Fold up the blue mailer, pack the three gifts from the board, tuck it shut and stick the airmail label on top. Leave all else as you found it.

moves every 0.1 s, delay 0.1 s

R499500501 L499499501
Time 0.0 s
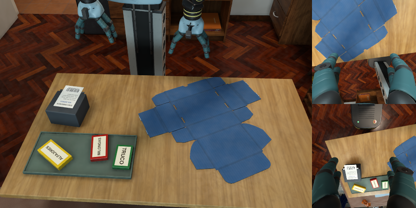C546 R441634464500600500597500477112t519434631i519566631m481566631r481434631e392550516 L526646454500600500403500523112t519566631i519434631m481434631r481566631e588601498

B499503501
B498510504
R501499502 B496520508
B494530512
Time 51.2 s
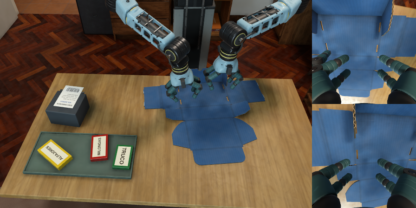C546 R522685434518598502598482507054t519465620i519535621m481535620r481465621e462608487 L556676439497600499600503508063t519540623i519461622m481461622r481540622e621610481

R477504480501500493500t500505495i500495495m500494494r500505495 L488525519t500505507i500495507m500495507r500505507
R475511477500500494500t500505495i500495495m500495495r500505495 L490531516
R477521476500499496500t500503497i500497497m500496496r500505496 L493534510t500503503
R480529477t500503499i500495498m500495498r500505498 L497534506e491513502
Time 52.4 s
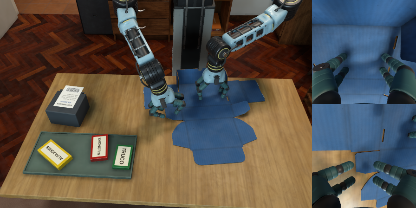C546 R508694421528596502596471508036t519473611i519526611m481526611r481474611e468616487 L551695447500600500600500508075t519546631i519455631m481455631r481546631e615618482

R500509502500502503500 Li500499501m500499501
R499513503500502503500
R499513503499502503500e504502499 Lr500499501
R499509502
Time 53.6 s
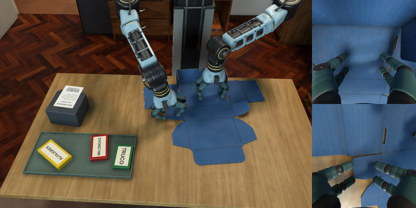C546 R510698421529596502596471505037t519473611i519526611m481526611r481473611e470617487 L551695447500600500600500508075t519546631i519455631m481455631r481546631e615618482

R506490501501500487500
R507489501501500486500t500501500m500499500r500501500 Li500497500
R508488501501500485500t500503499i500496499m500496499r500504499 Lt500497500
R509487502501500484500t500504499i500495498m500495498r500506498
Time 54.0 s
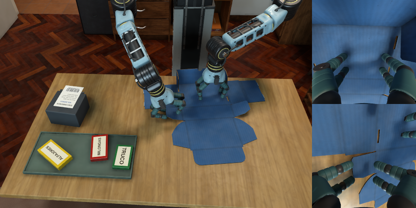C546 R510695421542591502591458505038t519472612i519526611m481526611r481473612e467618489 L551695447500600500600500508075t519547631i519455631m481455631r481546631e615618482

R510487502501500484500t500504498 Lm500496500
R514486502501500485500
R517486502501500486500r500503499 Li500496501r500499501
R515490502501500490500t500501501i500501500m500501500r500500501 Lt500496501
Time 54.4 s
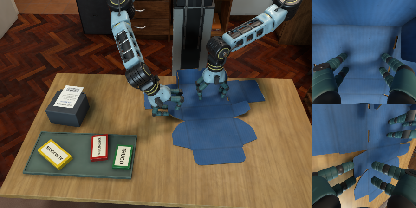C546 R512690421557582503582443505031t519475610i519522609m481522609r481477610e464620490 L551695447500600500600500508075t519547631i519455631m481455631r481546631e615618482

Rt500502499i500498499m500498499r500502499
Rt500498501i500505502m500505502r500495502 Li500497500m500499500
Rr500495501 Lm500502500
Rt500497501r500494502 Lr500501500
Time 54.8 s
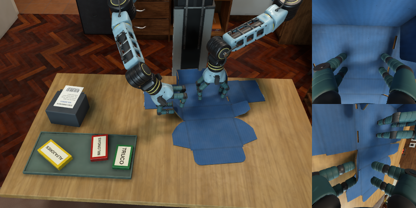C546 R516687422564577504576436505029t519476610i519522609m481522609r481477610e464621490 L551695447500600500600500508075t519545631i519454631m481452631r481544631e615618482

Rr500497501
Rr500499500 Lm500502500r500501500
Rr500500499 Lt499497500
R503499501500500501500t500499501i500501501r500500501 Lt500499500i500499500r500499500
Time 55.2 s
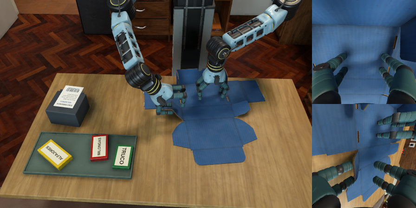C546 R516687422564576504576436505036t519473611i519526611m481526611r481473611e464621490 L551695447500600500600500508075t519546631i519454631m481453631r481545631e615618482

R513497501500500508500r500500501 Lt500496500i500506500m500507500r500494500
R525495502499500515500e508485491 Lt500493500i500511500m500512500r500489500
R536497503498500519500e517482488 Li500510500m500510500r500490500
R541501503498500518500r500500499 Lt500494500i500507500m500508500r500492500
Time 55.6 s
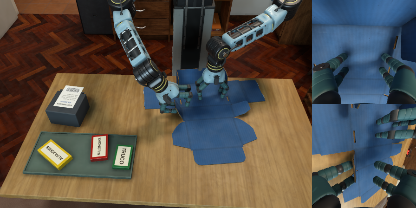C546 R521686422555583504583444505038t519473612i519527612m481526611r481473612e465619489 L550695447500600500600500508073t519545631i519456631m481456631r481544631e615618482

R541508504499500513500 Lt500496501i500504501m500504501r500496501
R538514503 Lt500498501i500502501m500502501r500498501
R532520503 Lm500501501r500499501
R525524503 Lt500499500i500501500r500500501
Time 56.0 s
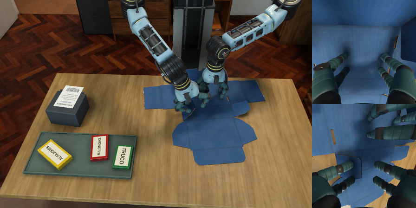C546 R534690423543590503590457505038t519472612i519527612m481526611r481473611e475616486 L550695447500600500600500508071t519544631i519457631m481457631r481542631e615618482

R515519502 Lm500500501r500501500
R506508501 Lt500500499i500500501
R496493500499500502500 Lm500499500
R489481499499500503500
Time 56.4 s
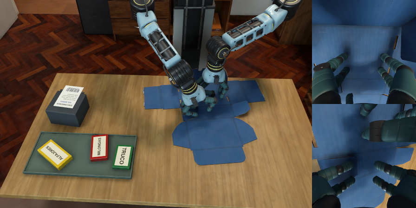C546 R539695423543590503590457505038t519473611i519527612m481526611r481473611e484619486 L550695447500600499600500508071t519544631i519457631m481457631r481542631e615618482

R483471498500500505500 Lt500500501i500499500r500502500
R481467499500500505500e476479496
R483468502500500507500e479476496
R486472506500500508500t500499501i500501501m500502502r500498502 L503506501
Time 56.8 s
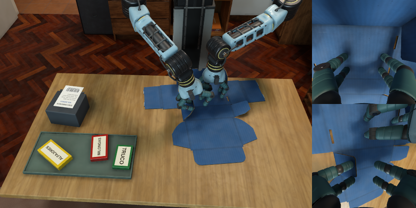C546 R534685423537593502593463506038t519473612i519527612m481526611r481473611e476614485 L550695447500600500600500508071t519544631i519457631m481457631r481543631e615618482

R492479510500500510500 L507494499
R496485513500500511500t500497502i500503502m500504503r500496503 L513481497500500501500t500498500i500504499m500502500r500496498
R501489515499500511500i500503502 L519474493499500504500t500495499i500510498m500508500r500490497
R502491517499500510500t500495504i500506504m500505504r500495504 L523475491499501507500t500490499i500516497m500515499r500484496
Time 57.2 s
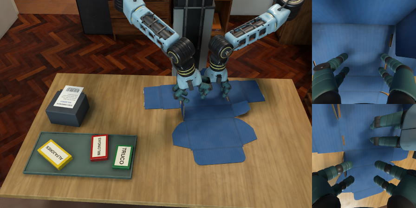C546 R530678426526597502596474505041t519471613i519529613m481529613r481471613e471607484 L553692446499600500600501508069t519543631i519458631m481457631r481542630e617618482

R503492517499500510500 L525484489499501508500t500500497i500501494m500500495r500500494
R502494517500500510500t500493505i500507505m500507505r500493505 L525490488499500509500t500499491i500498491m500499491r500502491
R503496518500499511500 L524493487499500509500t500501490i500496491m500496490r500504492
R504498520500500511500t500495505i500506507m500507507r500494507 L523494488499500509500t500498491i500501492m500501491r500499492
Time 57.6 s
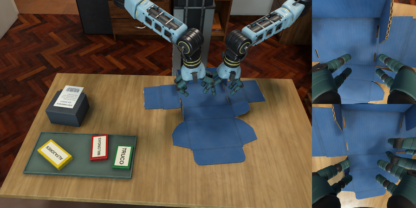C546 R531676432514599501599486506054t519465618i519535618m481535618r481465618e470602483 L561686442489599499599511507059t519539626i519463624m481462626r481536623e627615485

R506501522499500510500t500496506i500504506r500496506 L523494488499501509500t500495493i500504493m500504493r500496494
R507506523499500508500t500497507i500505508m500504508r500496508e509494498 L523494488499501509500t500498499i500503499m500503499r500498499
R508513523500500505500t500496507i500504507m500503507r500496507 L524496487499501509500t500491497i500513496m500514496r500487496
R509519523t500496506i500505507m500505507r500495507 L525498486499500509500t500494494i500506495m500507494r500494495
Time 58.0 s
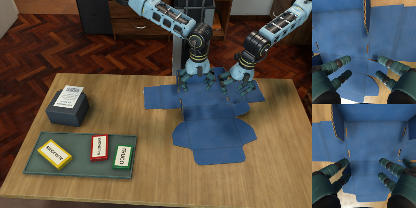C546 R533677439502600500600498506066t519459625i519541625m481541625r481459625e472600483 L569684437478598498597522506052t519535618i519466618m481465619r481533617e636615488

R508527520t500496505i500504505r500496505 L526505484499500510500t500495494
R507532517t500497503 L527512481499500510500t500497495i500500496m500501495r500500496
R504534511 L525523480499500509500t500499499i500499499m500499499r500500499
R502533506 L521529482499500508500t500494498i500507497m500507497r500493497
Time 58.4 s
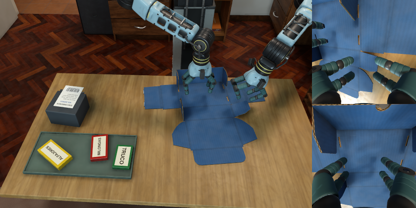C546 R536686445501600500600499506075t519454631i519546631m481546631r481455631e475603483 L578686430466594498594534506039t519528612i519473612m481473613r481527612e640616492

R500529502 L512524488t500499499i500501499m500501499r500500499
R499522501 Lt500497499i500505498m500505498r500495498
R499513501 L500503500t500502500i500498500m500498500r500502500
Lm500498500r500502500
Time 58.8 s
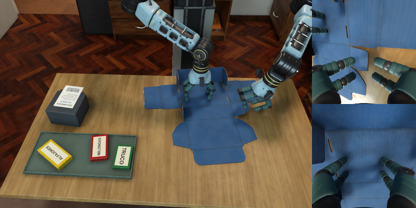C546 R537695446500600500600500506076t519454631i519546631m481546631r481454631e477609483 L583693426461592498592539506033t519525611i519476611m481476611r481524611e638620492

Rt500501500
hold
Li500499500
L499501500
Rt500502500 L494507500
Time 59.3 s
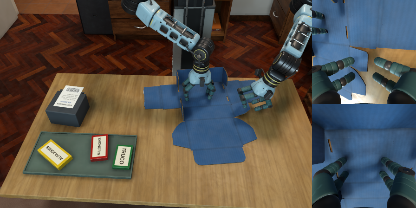C546 R537695446500600500600500506076t519453631i519546631m481546631r481454631e478609483 L583694426461592498592539506036t519527611i519474611m481474611r481526611e638620492

L487512500500500501500
L481506499500500503500e490503495
Rt500502501m500500501r500501501 L478495498499500507500
L478482498499500511500
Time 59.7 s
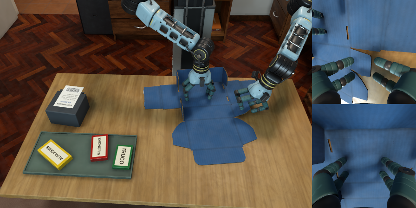C546 R537695446500600500600500506076t519453631i519546631m481546631r481454631e478609483 L579696426460592498591540506037t519527611i519474611m481474611r481526611e635622491

Rr500501501 L478475499499500514500
Rt500502501 L475475498499500508500
Ri500499500 L470481498500500500500
Rt500503500 L465490497501500493500
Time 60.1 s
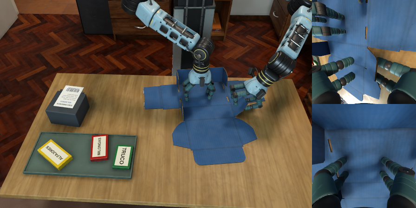C546 R537695446500600500600500506076t519453631i519546631m481546631r481454631e478609483 L571689426448586497585552505037t519527611i519474611m481474611r481527611e636622491

Rr500502500 L462499497501500490500
L463507497501500492500
L465514498500500495500
L471521498
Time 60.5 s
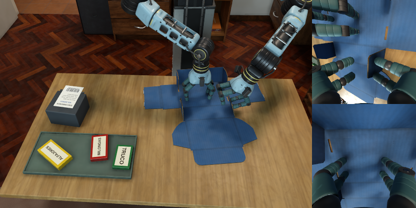C546 R537695446500600500600500506076t519454631i519546631m481546631r481454631e478609483 L559688425456590498590544506037t519527611i519474611m481474611r481527611e626620486

Rt500503501m500499500 L477524499e473507496
L486518499
L494507500
Rr500501501 L502491500500500498500
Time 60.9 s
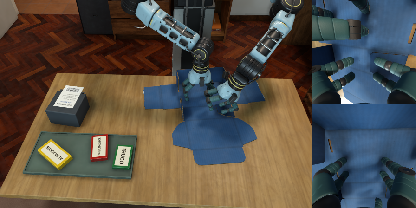C546 R537695446500600500600500506076t519454631i519546631m481546631r481454631e478609483 L550695424458591498590542506037t519527611i519474611m481474611r481527611e616623485

L506478501500500497500
Ri500498501 L510467500500500495500
L512464500500500494500
L514468496499500491500t500497498i500504498m500504498r500496498
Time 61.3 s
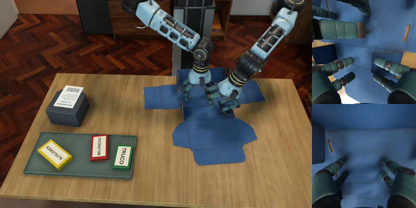C546 R537695446500600500600500506076t519454631i519546631m481546631r481454631e478609483 L552689424461592497592539506037t519527611i519474611m481474611r481526611e619620484

L515475491498499489500t500494497i500509496m500509496r500490496
Rm500499501 L515485487497499488500t500489494i500515491m500515491r500484491
L514493486496499488500t500488492i500517489m500517489r500483489
Rm500498500 L513498485496499488500t500500501i500498501m500498501r500502502
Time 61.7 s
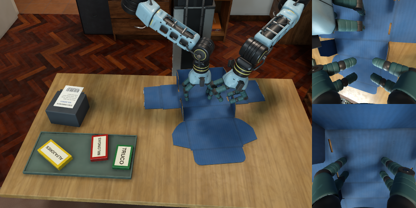C546 R537695446500600500600500506076t519454631i519546631m481546631r481454631e478609483 L557680422472596495596528506024t519521608i519481608m481481608r481518607e621613482

Rt499504500m500498500 L512500485495499488500t500502502i500496505m500496505r500505505
Ri500498500 L512500485495499488500t500502502m500493506
L511501486495499488500t500497501i500500503m500500503r500501503
L511502486495499489500t500498499i500503499m500503499r500497499
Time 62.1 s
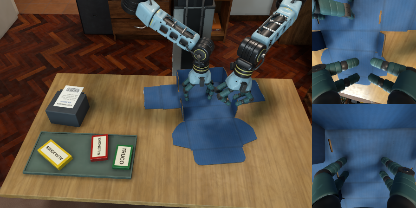C546 R537695446500600500600500506075t518455631i519546631m481546631r481454631e478609483 L562679416486598489599514505020t519519609i519483608m481483608r481517608e617611480

L511505486495499491500t500496500i500504500m500504500r500496500
L511509487495499492500t500498499i500503498m500503498r500497498
Rt500503500 L510514488495500494500t500494497i500508495m500508495r500492495
L509519490495500496500t500496501i500503501m500503501r500496501
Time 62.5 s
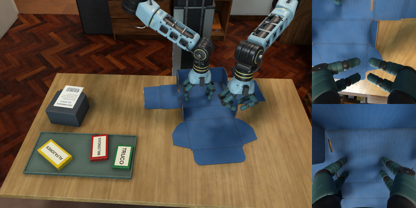C546 R537695446500600500600500506075t518455631i519546631m481546631r481454631e478609483 L567681411498599483600503506013t519515608i519486608m481486608r481514608e613610479

Ri500497500 L508523491495500498500i500503502m500503502e493507501
Rt501502500 L508525491495500499500t500497502i500502503m500502503r500498503
Rt501502501 L507524492495500499500t500496501i500503502m500503502r500497502
Rt501501501 L505517495t500495500i500504501m500504501r500496501
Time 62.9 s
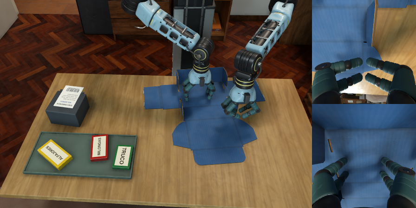C546 R537695446500600500600500506074t518455631i519546631m481546631r481454631e478609483 L570688407501597477600500506005t519511609i519490608m481490608r481510608e610613480

L502508498498500500500t500495500i500505500m500505500r500495500
Ri500498501 Lt500498499i500503498m500503498r500497498
Ri500498501r500503500 Lt500494495i500509493m500509493r500491493
Lt500497497i500506496m500506496r500495496
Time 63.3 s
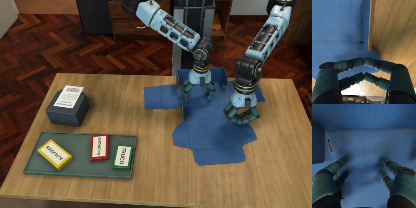C546 R537695446500600500600500506074t519455631i519545631m481545631r481454631e478609483 L571693405502597474600500506000t519506609i519493610m481493610r481507609e609615480

L499501501t500498500i500503499m500503499r500497499
Rt501500500 L499507506t500499500i500501499m500502499r500498499
L498513511t500499500m500502499r500499499
L499509514499500500500t500499499m500502498
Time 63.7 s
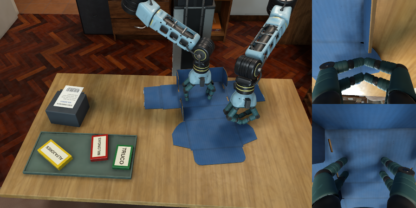C546 R537695446500600500600500506074t519455631i519546631m481546631r481454631e478609483 L571693406502597474600500506000t519506609i519494609m481494609r481506609e610615481

L499500515498500500500
R498507502500500500500 L499489514496500500500
Rt501499501 L499482514494500499500
L499478516492500499500m500501499
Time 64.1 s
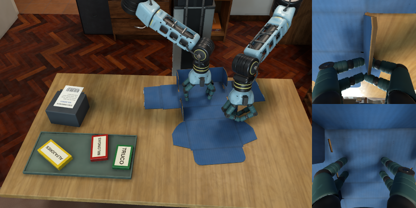C546 R537695446500600500600500506074t519455631i519546631m481546631r481454631e478609483 L571694411502596472600500506000t519506609i519494609m481494609r481507609e616615481

Rt500499501m500499501 L498476520490500499500t500498498i500504498m500504497r500495497
L497477524489500499500t500494495i500509493m500509492r500490492e526487505
Rt500499500i500499500 L497480528488500499500t500491491i500514487m500514487r500486487e523488505
R498508501 L497485530488500499500t500489490i500515485m500516485r500484485
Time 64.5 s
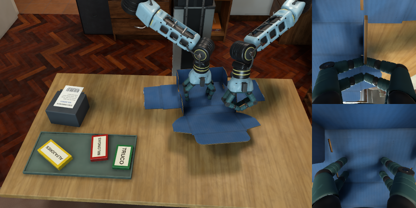C546 R537695446500600500600500506074t519455632i519545631m481545631r481455631e478609483 L570686417503592460600500506000t519506609i519495608m481494608r481506608e626611483

L497490532488500499500i500516485m500517485r500484485
Rt500499500 L497496533488500499500
L496501532488500499500t500489491r500484486
Rt500499500 L497503523
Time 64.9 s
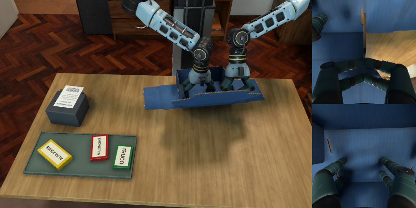C546 R537695446500600500600500506074t518455631i519545631m481545631r481455631e478609483 L570681427503584446600500506000t519505608i519495608m481495608r481505607e634608485

hold
Rr500501500 L499504504
Ri500501500r500501501 Li500516484
Rt501499500
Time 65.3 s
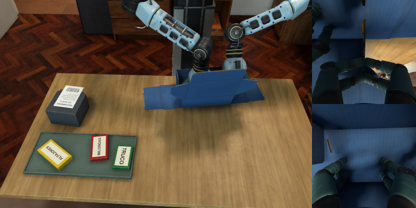C546 R537695446500600500600500507074t518454631i519545631m481545631r481455631e478609483 L569681432503580440600500506000t519505608i519495608m481495607r481505607e635610487

Rr500500501
L499505505
Rm500501500 L499506509503499500500
Rm500501500 L499508512504498500500
Rt500499501m500501500 L499508512505498500500t500489490m500516486
